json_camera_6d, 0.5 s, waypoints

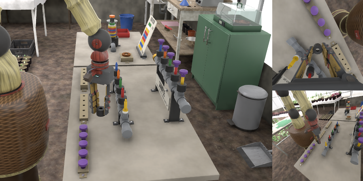R -139 70 1156, -4 89 46, -92 -21 33, 35. Camera 697, 4 -89 -46
{"arm": {"position": [-0.139, 0.070, 1.156], "rotation": [-0.392, 0.409, -0.824, -0.919, -0.213, 0.331], "gripper": 0.035}}

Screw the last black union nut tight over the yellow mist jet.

{"arm": {"position": [-0.093, -0.005, 1.117], "rotation": [0.542, 0.414, -0.731, -0.839, 0.215, -0.500], "gripper": 0.025}}
